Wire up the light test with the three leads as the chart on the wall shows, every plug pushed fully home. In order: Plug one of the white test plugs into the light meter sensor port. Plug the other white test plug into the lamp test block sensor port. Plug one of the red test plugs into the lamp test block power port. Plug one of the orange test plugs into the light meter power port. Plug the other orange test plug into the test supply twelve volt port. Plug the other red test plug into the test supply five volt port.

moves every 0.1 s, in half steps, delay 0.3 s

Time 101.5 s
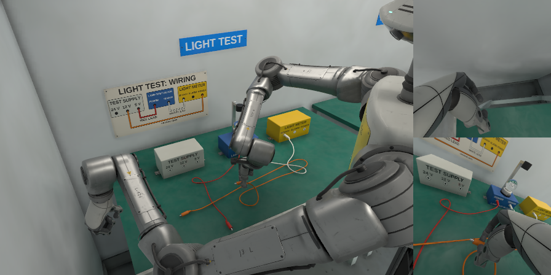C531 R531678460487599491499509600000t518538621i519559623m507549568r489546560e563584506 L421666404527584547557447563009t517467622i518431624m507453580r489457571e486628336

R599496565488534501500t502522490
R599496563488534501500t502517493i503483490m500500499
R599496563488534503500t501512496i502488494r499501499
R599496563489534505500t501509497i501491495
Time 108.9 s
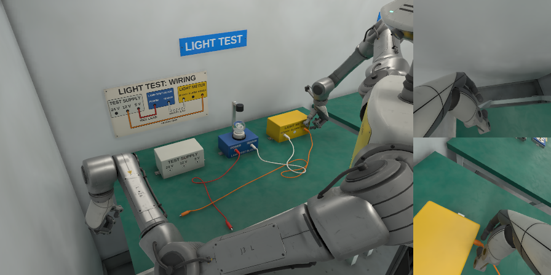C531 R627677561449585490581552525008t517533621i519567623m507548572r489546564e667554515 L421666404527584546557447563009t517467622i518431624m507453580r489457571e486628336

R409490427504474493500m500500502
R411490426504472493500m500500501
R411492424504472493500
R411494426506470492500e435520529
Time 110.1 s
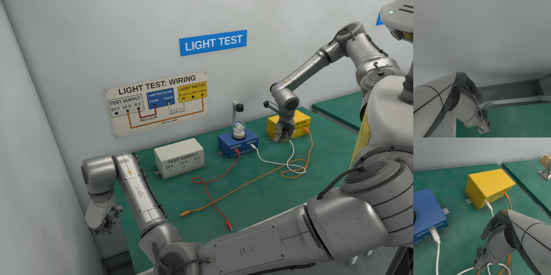C531 R575671517472593477558536573008t517533622i518568624m507547580r490543571e638561525 L421666404527584546557447563009t517467622i518431624m507453580r489457571e486628336

R411496424512464499500
R412498424512464499500
R412498424512464499500
R414498423510464500500e383518464
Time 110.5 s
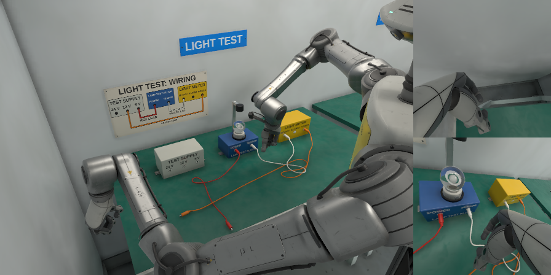C531 R556671502480596478538528588008t517533622i518568624m507547580r490543571e615566527 L421666404527584546557447563009t517467622i518431624m507453580r489457571e486628336

R414500423511464502500e388510458
R415502425511464502500
R413504426511466504500
R415508425511468504500
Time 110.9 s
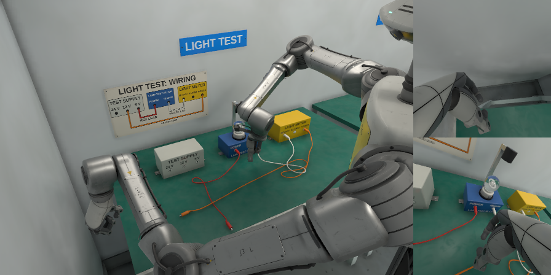C531 R538671487487597482514520597008t517533622i518568624m507547580r490543571e590570522 L421666404527584546557447563009t517467622i518431624m507453580r489457571e486629336

R415510425509468504500
R415512427509468504500
R417516427508470506500
R418520429508472506500
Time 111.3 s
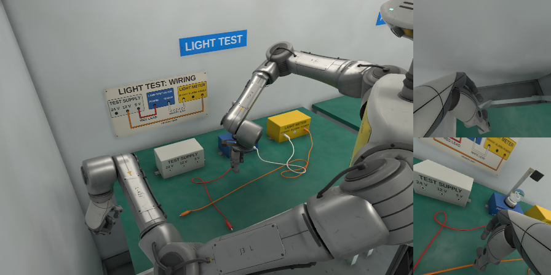C531 R520673471490599487489512599008t517533622i518568624m507547580r490543571e569573511 L421666404527584547557447563009t517467622i518431624m507453580r489457571e487628336

R418522429506474507500
R420522430506476507500
R426520437505480505500
R436518445503484505500
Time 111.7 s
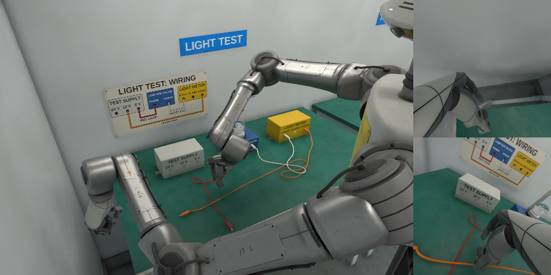C531 R502676457490599491468506594008t517533622i518568624m507547580r490543571e554578498 L421666404527584547557447563009t517467622i518431624m507453580r489457571e487628336

R452512460501488504500
R469508472501494504500
R485504487
hold
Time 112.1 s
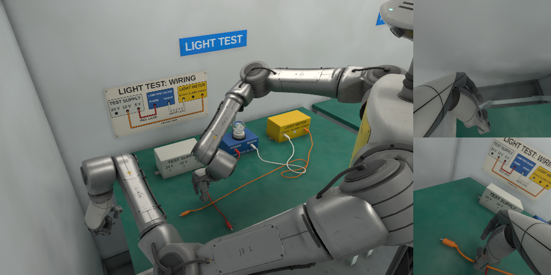C531 R486681443489599493454501589008t517533622i518568624m507547580r490543571e543583484 L421666404527584547557447563009t517467622i518431624m507453580r489457571e487628336

hold
hold
R502498501
R502498501
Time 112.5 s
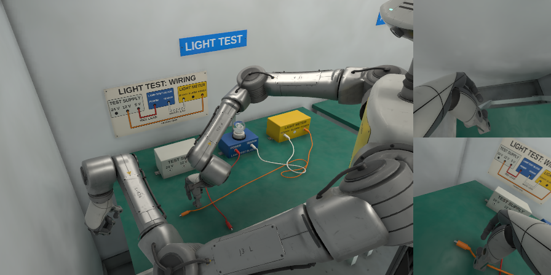C531 R481682439488599493452500587008t517533622i518568624m507547580r490543571e541585480 L421666404527584547557447563009t517467622i518431624m507453580r489457571e487628336

R503498505
hold
hold
hold
hold
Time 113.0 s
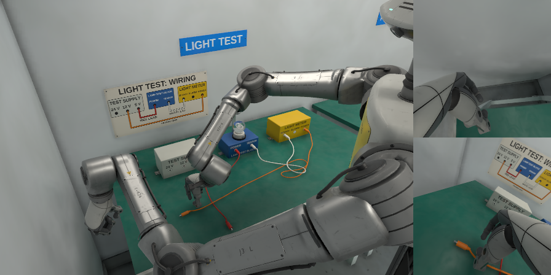C531 R481682440488599493452500587008t517533622i518568624m507547580r490543571e541585480 L421666404527584547557447563009t517467622i518431624m507453580r489457571e487628336

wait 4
R489510486
R473524471
R472536468
R480538476
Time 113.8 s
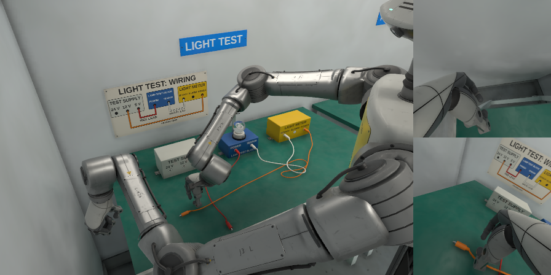C531 R481682440488599493452500588008t517533622i518568624m507547580r490543571e541584480 L421666404527584547557447563009t517467622i518431624m507453580r489457571e487628336

R491534488
R499526496
R502514501
hold
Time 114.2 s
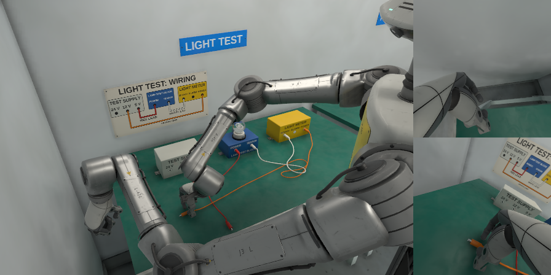C531 R475690434488599493452500588008t517533622i518568624m507547580r490543571e538591473 L421666404527584547557447563009t517467622i518431624m507453580r489457571e487628336

hold
Rt500502500i499499500
Rt501505500i500496500
hold
Rt501505500i501496500
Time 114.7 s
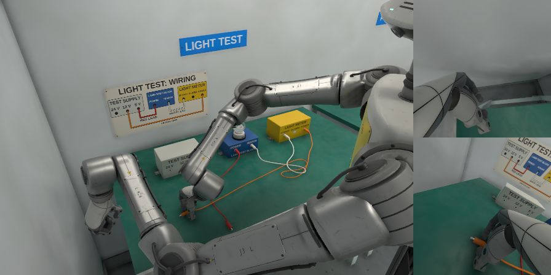C531 R475692434488599493452500588008t517533622i519568623m507547580r490543571e538593471 L421666404527584547557447563009t517467622i518431624m507453580r489457571e487628336

Rt501505500i501496500
Rt501505500i500496500
Rt500501500i499500500
Rt500508497i501491496m500500499r500500499
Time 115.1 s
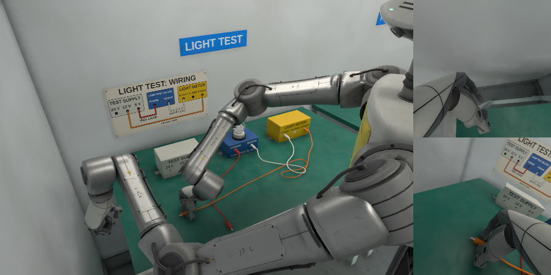C531 R475692434487599493452500588002t518538622i519566623m507547580r490543571e538593471 L421666404527584547557447563009t517467622i518431624m507453580r489457571e487628336

Rt502517492i504482491m500500496r500500497
Rt503523489i505477487
Rt502523489m500500497r500500497
Rt503523489m500500497r500500497
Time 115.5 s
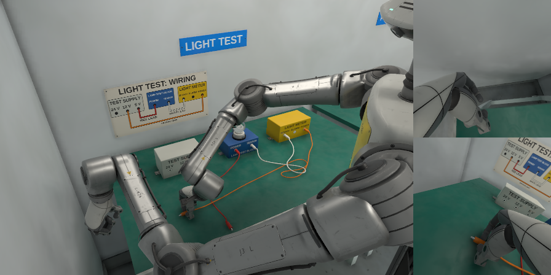C531 R475692434488599493452500588000t518540622i519565623m507547580r490543571e538593471 L421666404527584547557447563009t517467622i518431624m507453580r489457571e487628336

Rt503523490m500500497r500500497
Rt502523490m500500497r500500497
R502496501t502523490m500500497r500501497
R502478501t502523489m500500497r500501497
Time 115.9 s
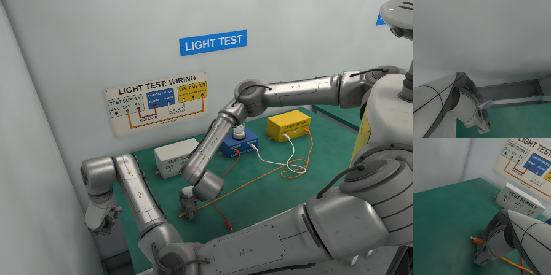C531 R475693434488599493452500587000t518541621i519562622m507547575r490543567e538593471 L421666404527584547557447563009t517467622i518431624m507453580r489457571e487628336

R503458503500502498500t502523489m500500497
R504452509495514497500t502523489m500501497r500501498
R506460517493528496500t502523489
R505472521490536494500t502523489m500501499r499501499
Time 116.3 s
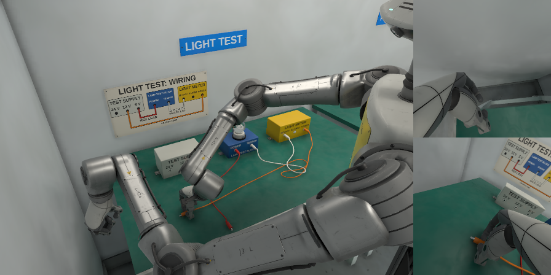C531 R475691434488599493452500588000t518541622i519562622m507547571r490544563e538592472 L421666404527584547557447563009t517467622i518431624m507453580r489457571e487628336

R504480528488536494500t502523489r499502499
R507488529489536496500t502523489
R507490529489536496500t502523489
R508492525489536496500t502523489
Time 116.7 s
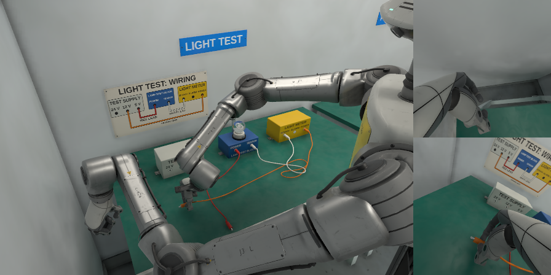C531 R476683437489599490467505594000t518541621i519562622m507548568r489545561e538588474 L421666404527584547557447563009t517467622i518431624m507453580r489457571e487628336

R506494527489536498500t502523489
R508496527488536501500t502523489
R508498527488536501500t502523489
R508498525488536501500t502523489
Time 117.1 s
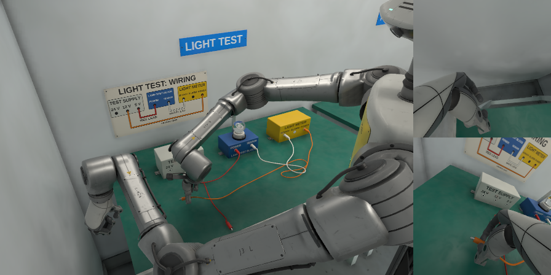C531 R476681442488598485492514599000t518541621i519562622m507548568r489547560e540590477 L421666404527584547557447563009t517467622i518431624m507453580r489457571e487628336

R508500525488536501500t502523489
R507498523488536503500t502523489
R507500523488536503500t502523489
R508500525488536503500t502523489
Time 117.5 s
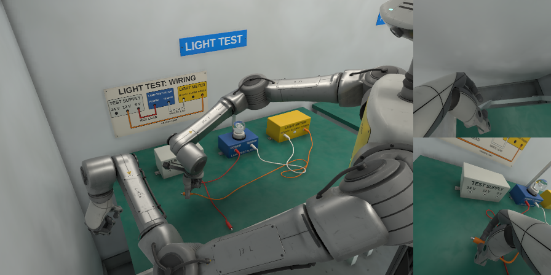C531 R477681447484597481518522596000t518541621i519562622m507548568r489547560e543592481 L421666404527584547557447563009t517467622i518431624m507453580r489457571e487628336

R510500524489536505500t502523489
R508498525489534507500t502523489
R509500522489534507500t502523489
R508500525491536506500t502523489
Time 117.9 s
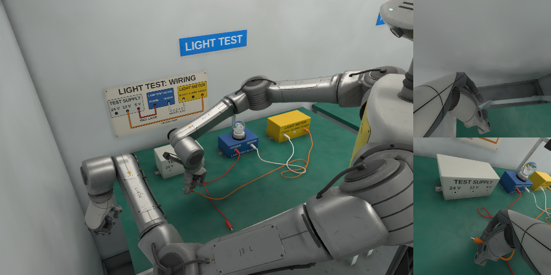C531 R478681452476595478542531586000t518541621i519562622m507548568r489547560e546595485 L421666404527584547557447563009t517467622i518431624m507453580r489457571e487628336

R508502525491536506500t502523489
R508502525492536508500t502523489
R508500525492536508500t502523489
R508502527492536508500t502523489
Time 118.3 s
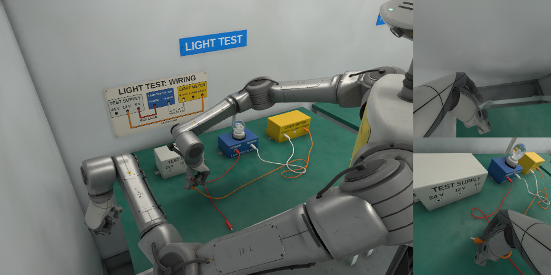C531 R479681457467592478560539570000t518541621i519562622m507548568r489547560e550597489 L421666404527584547557447563009t517467622i518431624m507453580r489457571e487628336

R509502529492536510500t502523489
R507504531493536512500t502523489
R508506533494532510500t502523489
R504508534496520507500t502523489
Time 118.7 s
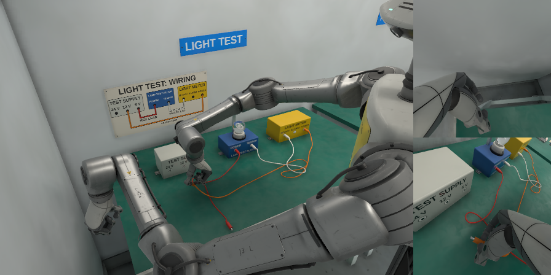C531 R480682463456588483574546550000t518541621i519562622m507548568r489547560e554599493 L421666404527584547557447563009t517467622i518431624m507453580r489457571e487628336

R502508534499510502500t502523489
R501504522t502523489
Rt502523489
Rt502523489
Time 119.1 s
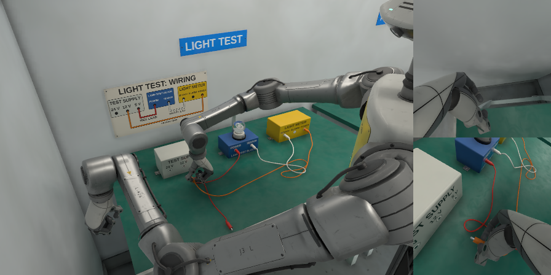C531 R480683470448585490579553531000t518541621i519562622m507548568r489547560e559601498 L421666404527584547557447563009t517467622i518431624m507453580r489457571e487628336

Rt502523489
Rt502523489
Rt502523489
Rt502523489
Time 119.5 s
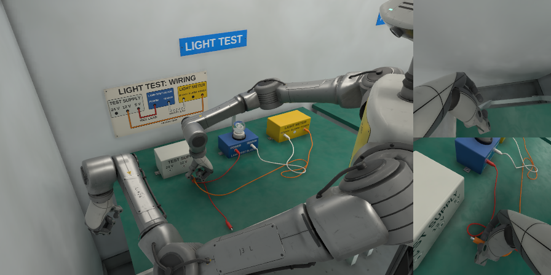C531 R480684472448585490580553530000t518541621i519562622m507548568r489547560e560602498 L421666404527584547557447563009t517467622i518431624m507453580r489457571e487628336

R501498498t502523489
Rt502523489
Rt502523489
Rt502523489
Rt502523489
Rt502523489
Rt501523489
Rt501523489
Rt501523489
Rt501523489
Rt501523489
Rt501523489
Rt501523489
Rt501523489
R498498509500500502500t501523489
R490498527502500501500t501523489
R483498541502500501500t501523489
R480498546502500501500t501523489
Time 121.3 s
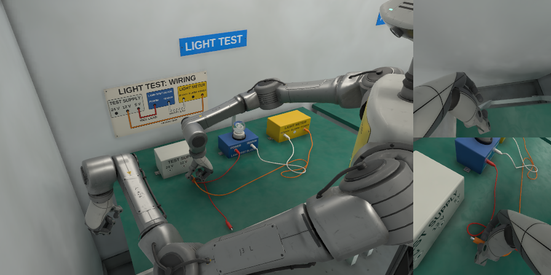C531 R480684472448585490580553530000t518541621i519562622m507548568r489547560e559601498 L421666404527584547557447563009t517467622i518431624m507453580r489457571e487628336

R480498546505500503500t501523489
R480496546t501523489
R482496537t501523489
R489496525t501523489
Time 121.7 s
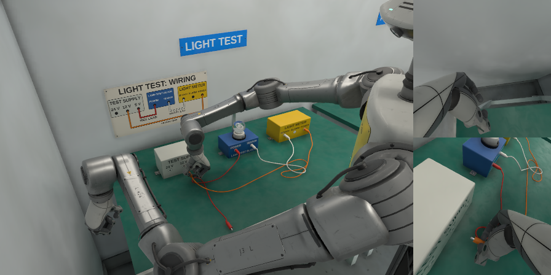C531 R476684479447584491579553531000t518541621i519562622m507548568r489547560e559601498 L421666404527584547557447563009t517467622i518431624m507453580r489457571e487628336

R493498516t501523489
R497498513t501523489
R497498513t501523489
R497496515502502501500t501523489
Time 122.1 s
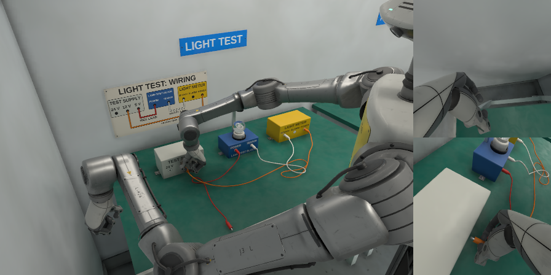C531 R472684487446584493579553532000t518541621i519562622m507548568r489547560e558601497 L421666404527584547557447563009t517467622i518431624m507453580r489457571e487628336

R496498517t501523489
R494498520t501523489
R494498520500500500500t501523489
Rt501523489
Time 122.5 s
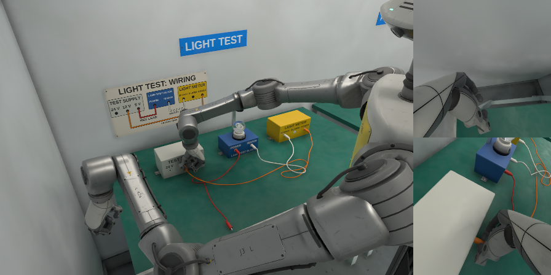C531 R471684489446584493579553532000t518541621i519562622m507548568r489547560e557601496 L421666403527584547557447563009t517467622i518431624m507453580r489457571e487628336

Rt501523489
Rt501523489
Rt501523489
Rt501523489
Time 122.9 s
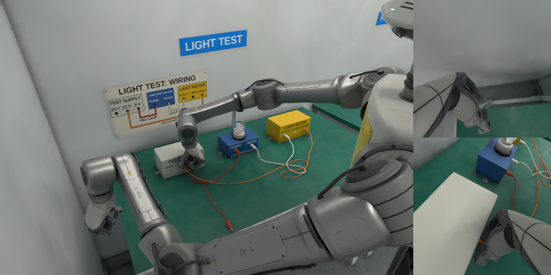C531 R470684491446584493579553532000t518541621i519562622m507548568r489547560e557601496 L421666403527584547557447563009t517467622i518431624m507453580r489457571e487628336

Rt501523489
Rt501523489
Rt501523489
R500498510t500512496i502488495
R501498506t500499500i500499500
R503498503i500501500
R502500501
Rt500500499
R505496497i500501500
R510490498t500498500i500504500
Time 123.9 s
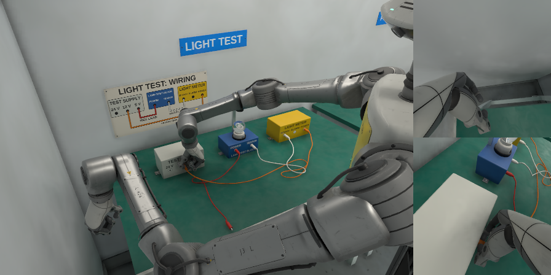C531 R471684491446584494579553531001t518539622i519564623m507548568r489547560e557600496 L421666404527584547557447563009t517467622i518431624m507453580r489457571e487628336

R515480501t500497500
R526468496i500501500m500500501
R539454481t500497500i499500500m500499506r500498505e525484529
R542454470500490498500t500498501m500498508r500499505
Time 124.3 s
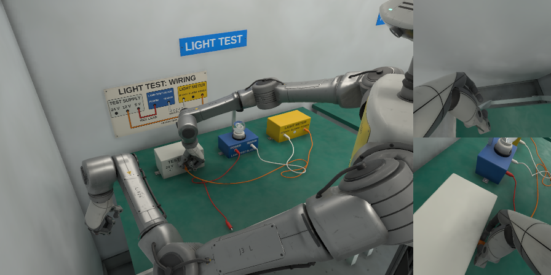C531 R471683491446584494579553532003t518538621i519566623m507548568r489547560e557600497 L421666404527584547557447563009t517467622i518431624m507453580r489457571e487628336

R535468467501476496500i500501501m500499508r500499506
R525482467503464493500t500499501m500500506r500499505
R519488469504462493500m500500502r501499505
R517490469504460493500m500500502r501498504
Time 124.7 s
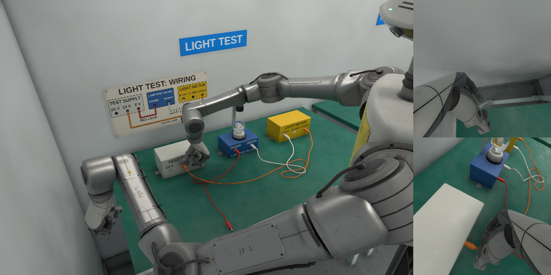C531 R478676488446584493578553533006t517534621i518567623m507547573r489545564e563596503 L421666404527584547557447563009t517467622i518431624m507453580r489457571e487628336

R516492470503460493500r500499502
R516492472503462495500
R516494474505462495500
R515494474505462495500
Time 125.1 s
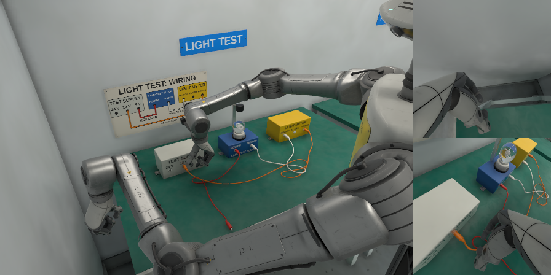C531 R482673481453586482568549554007t517534622i518568624m507547579r489544570e564593505 L421666404527584547557447563009t517467622i518431624m507453580r489457571e487628336

R513496474505460497500
R513496476505462497500
R513496476505462497500
R513496474505462497500
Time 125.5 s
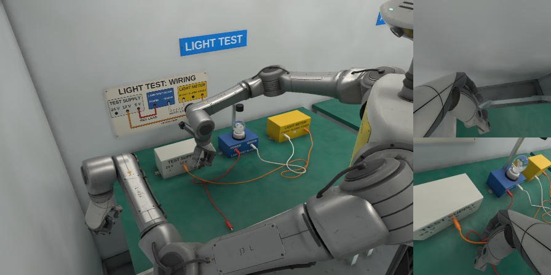C531 R485672475463589473552544573007t517534622i518568624m507547580r489543571e564591505 L421666404527584547557447563009t517467622i518431624m507453580r489457571e487628336

R513496474508460498500
R513496476508460498500
R513496476506462499500
R513498476506462499500
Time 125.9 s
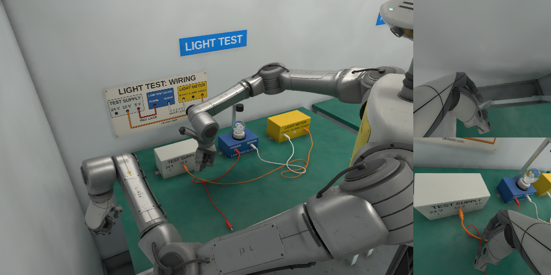C531 R488672470473591467531540586007t517534622i518568624m507547580r489543571e563589505 L421666404527584547557447563009t517467622i518431624m507453580r489457571e487628336

R511496477506462501500
R511496477506462501500
R513498478506462501500
R513498476506462501500
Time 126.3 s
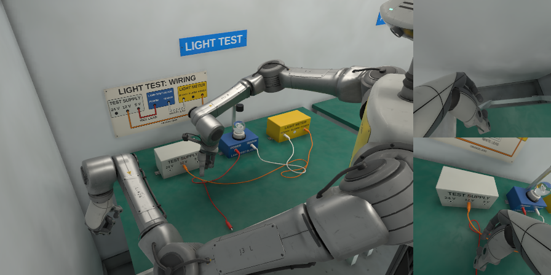C531 R490672465484593466506535593007t517534622i518568624m507547580r489543571e563586505 L421666404527584547557447563009t517467622i518431624m507453580r489457571e487628336

R513496476507462503500
R511498477507462503500
R513498476507462503500
R513498476505462503500
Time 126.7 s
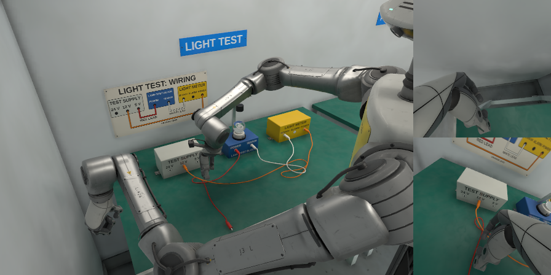C531 R493671460493594467480531593007t517534622i518568624m507547580r489543571e563584505 L421666404527584547557447563009t517467622i518431624m507453580r489457571e487628336

R513498476505460503500
R513500476505460505500
R513500476505462505500
R515500476505462505500
